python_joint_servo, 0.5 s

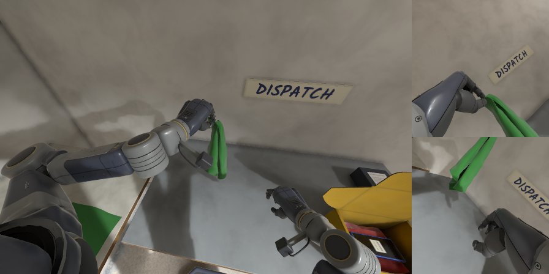R joints 55 -20 -35 138 26 -79 -45, 378 -169 170, 31 9 -95, 88 37 32, 14, tips 14 27 124, 15 68 125, 6 43 74, -10 40 66, -21 39 60. L joints 49 82 -76 132 18 -64 69, 488 62 416, 69 -26 -68, -63 25 -74, 0, tips 15 -38 125, 17 -53 126, 6 -45 63, -10 -43 56, -22 -42 51. Torso joints 619. Base. Head 10 42. Camera 115 15 687, 73 13 -67, 17 -98 0
right.servo_j([0.963, -0.357, -0.606, 2.403, 0.459, -1.386, -0.779])
right.gripper.move(0.014)
right.move_thumb(0.014, 0.027, 0.124)
right.move_index(0.015, 0.068, 0.125)
right.move_middle(0.006, 0.043, 0.074)
right.move_ring(-0.010, 0.040, 0.066)
right.move_little(-0.021, 0.039, 0.060)
left.servo_j([0.856, 1.425, -1.322, 2.305, 0.311, -1.125, 1.199])
left.gripper.move(0.000)
left.move_thumb(0.015, -0.038, 0.125)
left.move_index(0.017, -0.053, 0.126)
left.move_middle(0.006, -0.045, 0.063)
left.move_ring(-0.010, -0.043, 0.056)
left.move_little(-0.022, -0.042, 0.051)
torso.move(0.619)
base.move(0.000, 0.000, 0.000)
head.move(0.175, 0.735)

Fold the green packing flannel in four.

right.move_thumb(0.015, 0.027, 0.124)
right.move_index(0.015, 0.067, 0.125)
right.move_middle(0.007, 0.043, 0.074)
right.move_ring(-0.010, 0.040, 0.065)
left.servo_j([0.849, 1.474, -1.313, 2.166, 0.479, -0.917, 1.086])
left.move_thumb(0.016, -0.053, 0.120)
left.move_index(0.019, -0.038, 0.120)
left.move_ring(-0.011, -0.043, 0.056)
